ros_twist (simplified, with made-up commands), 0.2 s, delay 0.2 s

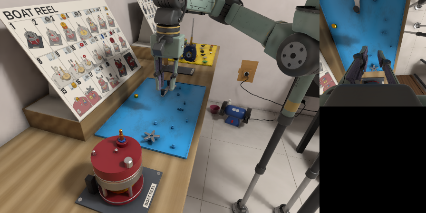R 597 -23 122, 0 1 -100, -95 30 0, 27. Camera 586 512 387, 5 -84 -55, -100 -6 1

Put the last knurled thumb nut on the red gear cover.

twist: {linear: {x: -0.036, y: -0.211, z: -0.056}, angular: {x: 0.02, y: -0.01, z: 1.89}}
gripper: {position: 0.027}
